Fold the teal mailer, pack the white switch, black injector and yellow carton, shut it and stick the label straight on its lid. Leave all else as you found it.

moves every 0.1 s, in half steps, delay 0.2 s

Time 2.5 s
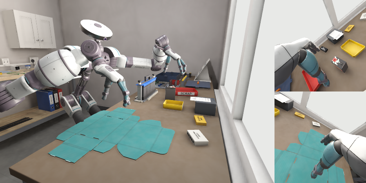C515 R474556427500600499583500444119t521486652i530630654m506630655e350551422 L571538545500600499417501556119t522514652i530370654m506370654e552537663

hold
R500496500 L500496500
R500486500e496478500 L500486500e500504489
R500472500e492460501 L500472500e498502484
R500458500e492448501 L498460501e498490484
R498452501e496446500 L498452501e498480484
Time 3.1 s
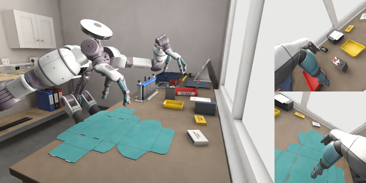C515 R474553427500600499583500444119t521486652i530630654m506630655e349547422 L572535545500600499417501556119t522514652i530370654m506370654e552537661

R498442501499500498500e499446498 L500442500499500498500e499476481
R500446500e500452500 L500444500e500474483
R500458500e501460502 L500458500e498474488
R502460499e501460502 L500460500e496472491
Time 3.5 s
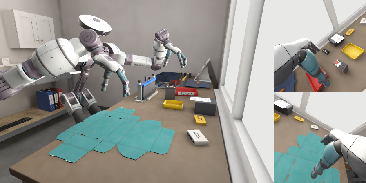C515 R474544427501600499583499444119t521486652i530630654m506630655e349539422 L571525545501600498417502556119t522514652i530370654m506370654e552534659

R500456500e501456502 L500458500e496468491
R500456500e498454501 L500458500e496466491
R500462500e498456501 L500460500e497468493
R500462500e499460503 L500462500e497470493
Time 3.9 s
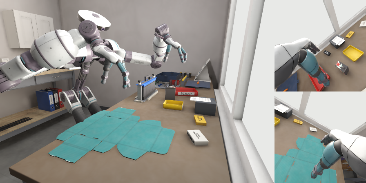C515 R474535427501600499583499444119t521486652i530630654m506630655e349530422 L571516545501600498417502556119t522514652i530370654m506370654e551528656

R500462500e499460503 L500462500e495468493
R500458500e499456503 L500458500e495466493
R500458500e499454503 L500458500e495466493
R500456500e499454503 L499456498e495466491
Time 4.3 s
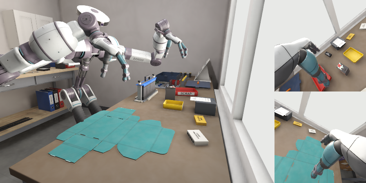C515 R474526427501600499583499444119t521486652i530630654m506630655e349519423 L571507545501600498417502556119t522514652i530370654m506370654e551520655

R500456500e497452503 L499456498e493464494
R500456500e497450503 L500456500e493462494
R500462500e497454503 L501460502e492468495
R500468500e495456504 L500468500e489474493
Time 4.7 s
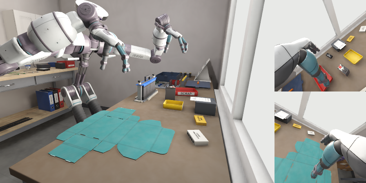C515 R474517427501600499583499444119t521486652i530630654m506630655e348510423 L571498545501600498417502556119t522514652i530370654m506370654e549512653

R500478500e490456508 L499480498e486476497
R500492500501500502500e493472505 L501494497503500501500e490492495
R500502500 L502504499e496504495
Le500510496
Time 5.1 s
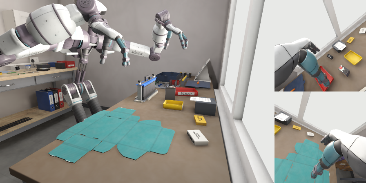C515 R474512427501600499583499444119t521486652i530630654m506630655e347503424 L571493545501600499417502556119t522514652i530370654m506370654e548508653

hold
hold
hold
hold
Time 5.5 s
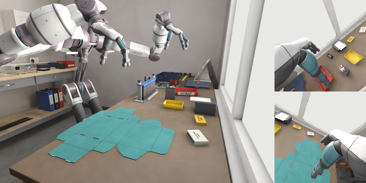C515 R474513427500600500583500444119t521486652i530630654m506630655e347502424 L572494545500600499417501556119t522514652i530370654m506370654e547509652

B500497500
B499494500
B499491500
R497500497 B498488500
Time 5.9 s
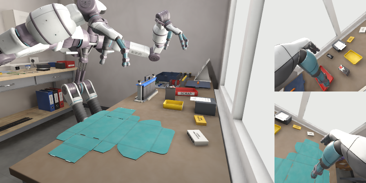C515 R474512426500600499583500444119t521486652i530630654m506630655e346502423 L571494544500600499417501556119t522514652i530370654m506370654e546509651

B498485500
B498483500
B497480500
B497478500
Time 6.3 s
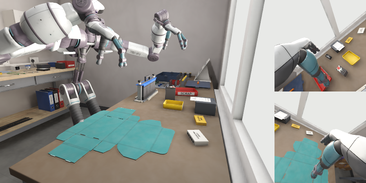C515 R469512422500600500583500444119t521486652i530630654m506630655e343502419 L567494540500600499417501556119t522514652i530370654m506370654e543509647

B497475500
B496473500
B496470500
B496468500
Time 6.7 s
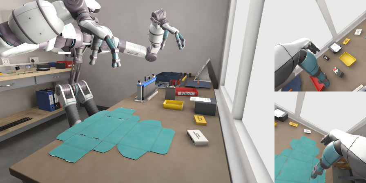C515 R463512414500600500583500444119t521486652i530630654m506630655e336502412 L560494532500600499417501556119t522514652i530370654m506370654e536509639

B496466500
B495465500
B495464500
B495462500
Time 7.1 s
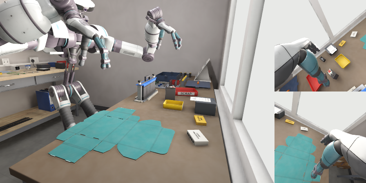C515 R454512404500600500583500444119t521486652i530630654m506630655e327502401 L551494522500600499417501556119t522514652i530370654m506370654e527509629

B494460500
B494459500
B494459500
B495458500
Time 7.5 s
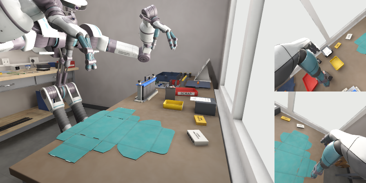C515 R444512394500600500583500444119t521486652i530630654m506630655e319502393 L542494512500600499417501556119t522514652i530370654m506370654e519509620

B494458500
B494458500
B494458500
B495457500
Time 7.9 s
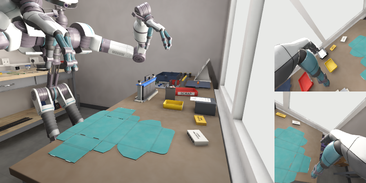C515 R431512379500600500583500444119t521486652i530630654m506630655e304502377 L529494497500600499417501556119t522514652i530370654m506370654e504509604

B495458500
B494459499
B494460499
B495461500
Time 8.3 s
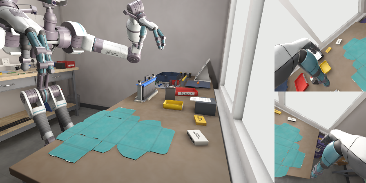C515 R420512366500600500583500444119t521486652i530630654m506630655e293502364 L517494484500600500417501556119t522514652i530370654m506370654e493509591

B495462501
B495463500
B495465500
B496467500
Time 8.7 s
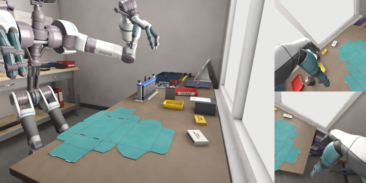C515 R409512354500600500583500444119t521486652i530630654m506630655e282502352 L507494472500600499417501556119t522514652i530370654m506370654e482509579

B496469500
B496470500
B496473500
B496475500
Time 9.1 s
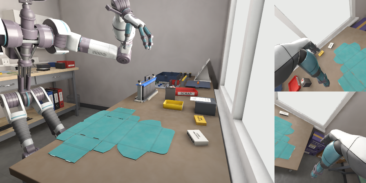C515 R400512344500600500583500444119t521486652i530630654m506630655e273502342 L498494462500600499417501556119t522514652i530370654m506370654e474509569

B497478499
B498481500
B498484500
B498486500
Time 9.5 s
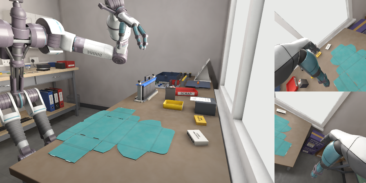C515 R394512337500600500583500444119t521486652i530630654m506630655e267502335 L491494455501600500417501556119t522514652i530370654m506370654e467509562

B498488500
B499491500
B499495500
hold
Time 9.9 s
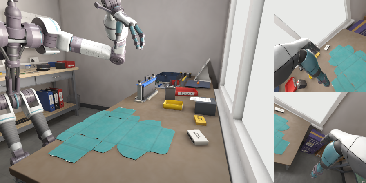C515 R390512334500600500583500444119t521486652i530630654m506630655e264502331 L488494451501600500417501556119t522514652i530370654m506370654e464509559

hold
hold
hold
hold
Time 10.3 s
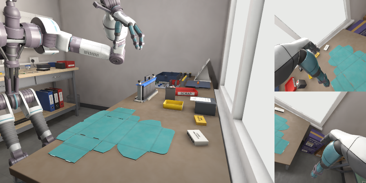C515 R390512334500600500583500444119t521486652i530630654m506630655e263502331 L488494451500600499417501556119t522514652i530370654m506370654e464509558

hold
hold
hold
hold
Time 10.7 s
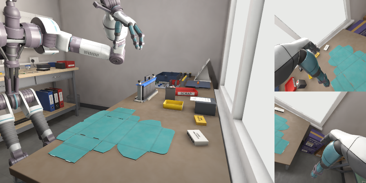C515 R390512333500600500583500444119t521486652i530630654m506630655e263502331 L488494451500600499417501556119t522514652i530370654m506370654e464509558

Ri499500500m500494500
Ri496500500m500465495
Ri494500499m501435470
Ri493500499m502438449
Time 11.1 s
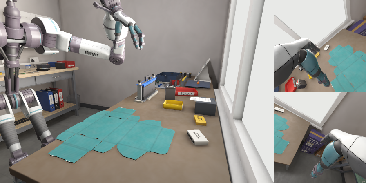C515 R390512333500600500583500444117t521486652i528629654m506618654e263502331 L488494451500600499417501556119t522514652i530370654m506370654e464509558

Rm503464448
Rm502488469
hold
Rm500499496
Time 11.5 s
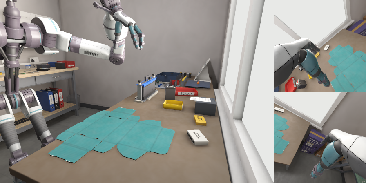C515 R390512333500600500583500444086t521486652i522630653m508555597e263502331 L488494451500600499417501556119t522514652i530370654m506370654e464509558

hold
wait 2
R503502503502500499500
R507504508506500498500
R515506516509500495500
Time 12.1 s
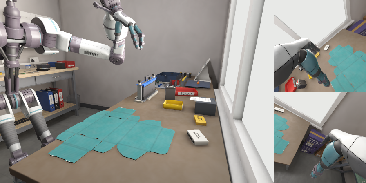C515 R390512334500600500583500444085t521486652i522630653m508554593e263502331 L488494451500600499417501556119t522514652i530370654m506370654e464509558

R523508526512500493500e504504499
R529512536518500491500e508504499
R534514545524500489500e508506499
R539516553529500485500e509512501
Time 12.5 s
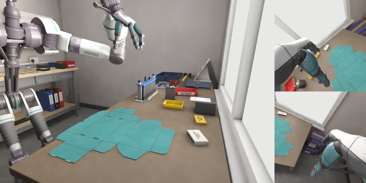C515 R395514339505600509583501444085t521486652i522630653m508554593e265503331 L488494451500600499417501556119t522514652i530370654m506370654e464509558

R545514562533502485500e511514500
R548512570539502485500e515514501
R551510577545504483500e513514501
R552508585551506483500e516520503
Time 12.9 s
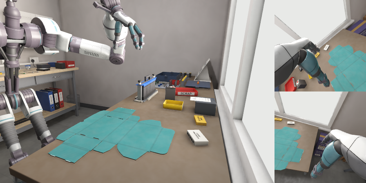C515 R403516350513595527583504444085t521486652i522629653m508554593e267505331 L488494451501600499417501556119t522514652i530370654m506370654e464509558

R554500591558506484500e518522502
R552494593563508487500e520522503
R553488595569510489500e522522502
R552480593576512491500e523524504
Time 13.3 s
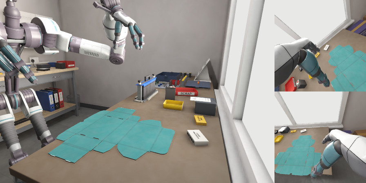C515 R414516369525577558582516445085t521486652i522630653m508554593e271509331 L488494451500600500417501556119t522514652i530370654m506370654e464509558

R551474590581514493500e523528504
R550468582587516497500e524528506
R551464573592516501500e526530507
R551460560596518506500e529530508
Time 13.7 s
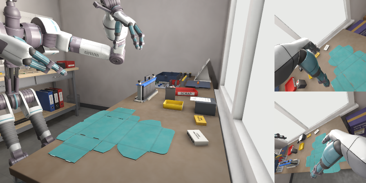C515 R427509391536530588578543454085t521486652i522629653m508554593e278515332 L488494451500600500417501556119t522514652i530370654m506370654e464509558

R552464547600518511500e530532510
R553468531604520516500e531532509
R554474514606520520500e532532511
R554488501608520525500e532534511
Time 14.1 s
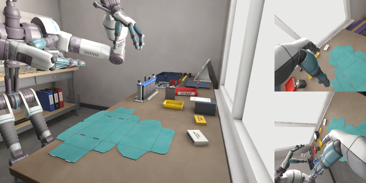C515 R438498401547470583570570485085t521486652i522629653m508554593e285521333 L488494451501600499417501556119t522514652i530370654m506370654e464509558

R553494488611520527500e533530513
R552510478611520527500e531530514
R548516469609520527500
R542524465609520527500
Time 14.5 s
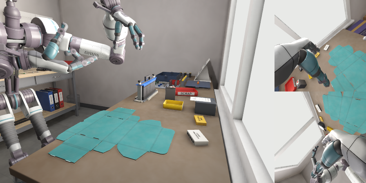C515 R449495398562434543560575528085t521486652i522629653m508554593e290526335 L488494451500600500417501556119t522514652i530370654m506370654e464509558

R535528463606520526500e530524512
R527532460605522524500e530522512
R522534455605524522500e530514510
R515536454605524522500e527510509
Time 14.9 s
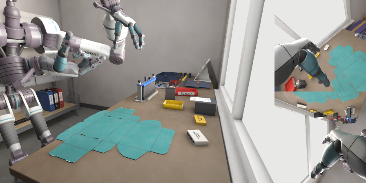C515 R457500387576438481555546569085t521486652i522629653m508554593e296532338 L488494451500600500417501556119t522514652i530370654m506370654e464509558

R508540452601524524500e524506506
R502544454595524524500e522502502
R497544458588524524500e520498501
R491542465581524523500e516494498
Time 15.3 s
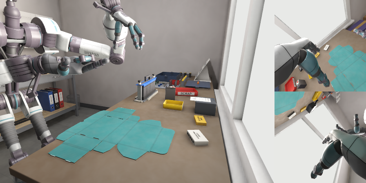C515 R460512374574488434566495575085t521486652i522629653m508554593e303535340 L488494451500600499417501556119t522514652i530370654m506370654e464509558

R488540473575522523500e514490497
R482540481569522523500e514490497
R480534486564520523500e511488496
R477534496560518524500e511488496
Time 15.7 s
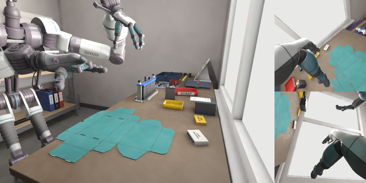C515 R457521368563532429578472556085t521486652i522629653m508554593e305534340 L488494451500600499417501556119t522514652i530370654m506370654e464509558

R475530503558518523500e511488496
R472526511554518524500e511488496
R467524515550518524500e509488496
R467518519545516524500e509488496
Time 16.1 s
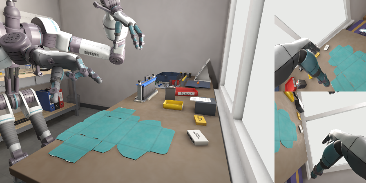C515 R452530369546568444589466532085t521486652i522629653m508554593e307532339 L488494451500600499417501556119t522514652i530370654m506370654e464509558

R465516522543514522500e507490497
R468512523539514524500e509492496
R468510523536512523500e509490496
R468506523532510522500e507490497
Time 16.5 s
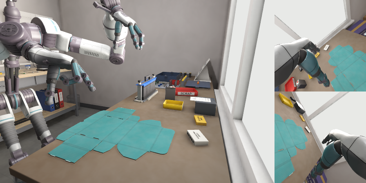C515 R443535374526591468596475510085t521486652i522629653m508554593e308529338 L488494451500600499417501556119t522514652i530370654m506370654e464509558

R468504523529510519500e506492498
R470498522523510517500
R472500521521508516500
R477498517518506514500
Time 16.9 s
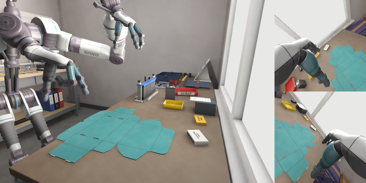C515 R436536380512598486599488499085t521486652i522629653m508554593e309528338 L488494451500600499417501556119t522514652i530370654m506370654e464509558

R480498514516504513500
R483498511512504510500
R486498509508502510500
R490498508507502506500
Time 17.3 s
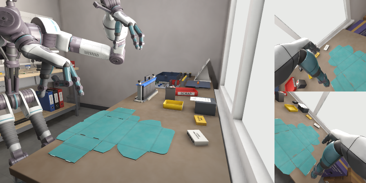C515 R432536384504600496600496494085t521486652i522629653m508554593e310528338 L488494451500600499417501556119t522514652i530370654m506370654e464509558

R495498504
hold
R500500500501500502500
hold
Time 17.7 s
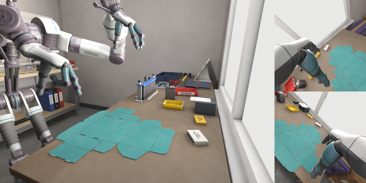C515 R430536385501600500600499493085t521486652i522629653m508554593e310527338 L488494451500600499417501556119t522514652i530370654m506370654e464509558

R500500500
hold
hold
R499510520499504498500t500503501i500490502 L498530488500514500500t500497501i500503501m500503500e495494526
R498520541499508496500t500507501i500486502 L497562475500528500500t500496501i500505501m500505500e490500536
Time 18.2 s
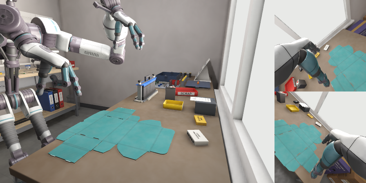C515 R430536385500600500600500493085t521486652i522629653m508554593e311527338 L488494451500600499417501556119t522514652i530370654m506370654e464509558

R498526556498510494500t500509501i500485501 L498580471500534500500t500496501m500505500
R500522556498508494500t500510500i500488500 L498580471498536501500t500496501i500503500m500504500
R498522552499508496500t500510500i500490500e518520514 L497580469498536501500t500493501i500503500m500502500
R498524552499510496500t500511500i500490500e521520516 L497580469498536501500t500498500i500501500e482550503
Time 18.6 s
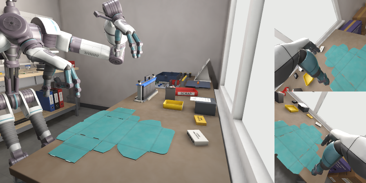C515 R430540394503600499599497487066t522496653i522612654m508554593e313532340 L487508446501600500431500573113t522509653i530376655m506375654e461512563

R498524552499510496500t500511500i500489500 L495578470498536501500m500501500e483550494
R496526553499508496500t500511500i500489500 L498578471498534501500
R498526552499508496500t500511500i500495500 L497578469498534501500
R498530552499508496500t500511500i500495500 L497580469500534500500
